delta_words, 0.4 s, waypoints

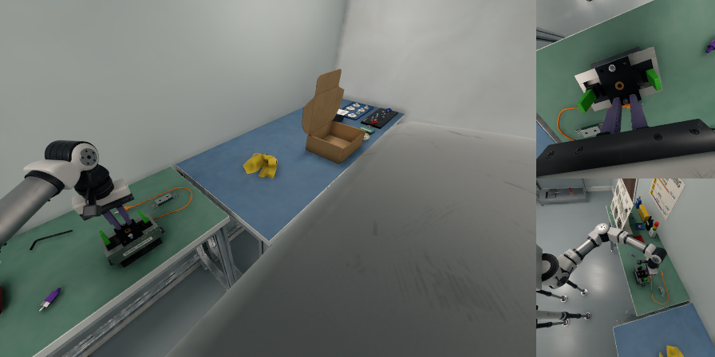R -414 458 360, 0 100 0, -76 0 -65, 16. Base. Camera 542, 0 64 77, 100 0 0

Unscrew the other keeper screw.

R right 0 tipaway 0 close 16 B500500500
